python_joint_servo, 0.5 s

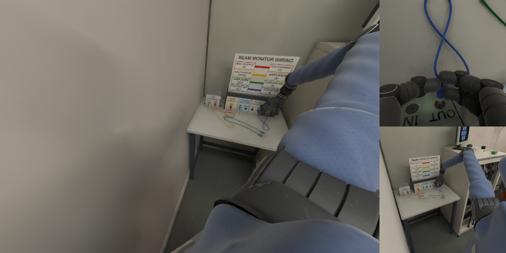R joints -7 110 -49 66 -25 45 55, 411 -1105 45, 23 9 -97, 82 52 24, 0, tips 0 -14 160, 15 2 160, -15 10 161. Torso joints 687. Base. Head -39 40. Camera 119 -65 662, 60 -47 -65, -62 -78 0
arm.servo_j([-0.125, 1.921, -0.851, 1.160, -0.433, 0.794, 0.964])
arm.gripper.move(0.000)
arm.move_thumb(0.000, -0.014, 0.160)
arm.move_index(0.015, 0.002, 0.160)
arm.move_middle(-0.015, 0.010, 0.161)
torso.move(0.687)
base.move(0.000, 0.000, 0.000)
head.move(-0.672, 0.700)

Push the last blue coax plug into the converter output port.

arm.servo_j([-0.184, 1.905, -0.794, 1.110, -0.445, 0.816, 0.952])
arm.move_thumb(0.000, 0.000, 0.151)
arm.move_index(0.015, -0.006, 0.154)
arm.move_middle(-0.015, -0.002, 0.154)
